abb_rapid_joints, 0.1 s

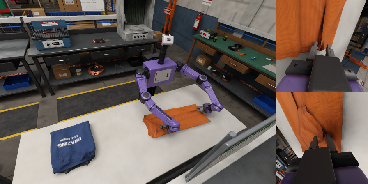R joints 79 20 94 43 -29 -132 -10, 565 -184 863, -47 15 -87, 87 -8 -49, 30. L joints 81 34 83 50 51 147 47, 508 296 857, -64 -11 -76, -76 7 64, 30. Torso joints 729. Base. Camera 1046 -778 1909, -65 35 -67, 42 91 7
T_ROB_R: MoveAbsJ [78.9,20.1,93.6,43.1,-29.0,-132.3,-10.1], vmax, fine, tool0;
T_ROB_R: g_MoveTo 30.1;
T_ROB_L: MoveAbsJ [80.6,33.8,82.7,50.0,51.4,146.5,47.0], vmax, fine, tool0;
T_ROB_L: g_MoveTo 30.5;
Set_torso [729.4];
Set_base [0.0,0.0,0.0];

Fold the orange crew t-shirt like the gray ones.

T_ROB_R: MoveAbsJ [79.0,20.0,93.6,43.0,-28.8,-132.5,-10.0], vmax, fine, tool0;
T_ROB_L: MoveAbsJ [80.6,34.2,82.8,50.6,51.4,146.6,47.3], vmax, fine, tool0;
Set_base [0.3,0.0,0.0];
